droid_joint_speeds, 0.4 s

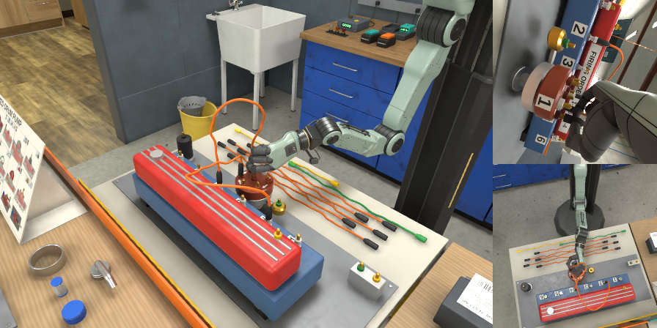R joints -17 13 108 -21 -43 -57, 748 110 958, 78 -55 -29, 59 80 8, 2, tips 22 41 128, 27 69 130, 8 54 76, -14 52 67. Torso joints 569. Base. Camera 982 1008 1618, -20 -78 -59, -97 25 -1

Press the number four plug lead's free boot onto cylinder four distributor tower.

[-0.01, 0.00, -0.01, -0.05, 0.02, 0.03, 1.00, 0.004, 0.021, -0.018, 0.004, -0.016, -0.014, 0.000, 0.000, 0.000, 0.000, 0.000, 0.000, 0.000, 0.000, 0.000, 0.000]
